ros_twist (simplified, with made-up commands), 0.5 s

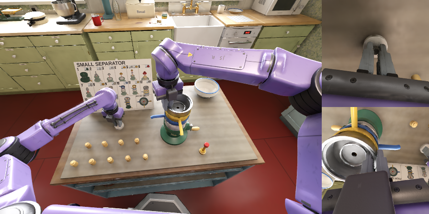R 460 -1 258, 1 -2 -100, -40 91 -3, 10. L 502 266 40, 0 0 -100, -11 -99 0, 13. Base. Camera 127 5 642, 65 4 -76, 6 -100 0

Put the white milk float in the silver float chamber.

right_twist: {linear: {x: 0.000, y: -0.001, z: 0.015}, angular: {x: 0.00, y: 0.00, z: 0.00}}
right_gripper: {position: 0.022}
left_twist: {linear: {x: 0.000, y: -0.003, z: 0.015}, angular: {x: 0.00, y: 0.00, z: 0.00}}
left_gripper: {position: 0.009}
cmd_vel: {linear: {x: 0.000, y: 0.000}, angular: {z: 0.000}}
